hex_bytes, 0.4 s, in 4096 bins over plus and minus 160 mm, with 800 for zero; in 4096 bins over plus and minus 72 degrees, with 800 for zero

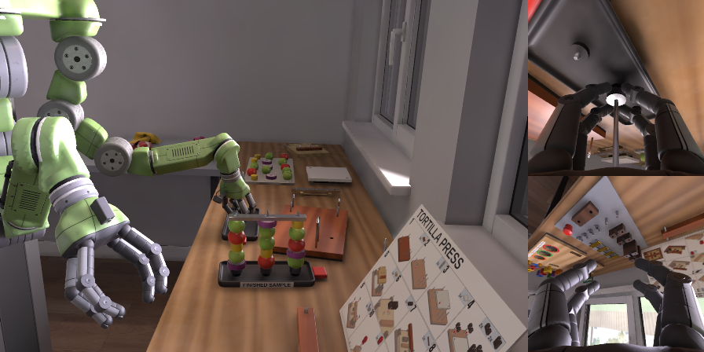R -168 340 530, 55 74 -38, 58 0 82, 53, tips 18 -35 146, 18 34 146, -18 34 146, -18 -34 146. L -58 550 1357, 21 94 27, -79 0 61, 13, tips 19 15 147, 18 -14 147, -18 -11 147, -18 12 147. Base. Camera 585, 1 29 96, 100 -2 0

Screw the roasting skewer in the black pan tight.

80080080080080080093A80080080080080080080080080080080080080280480E8C8802A2CFFF7FD6B075D8009CA70180098070480065A701800800800
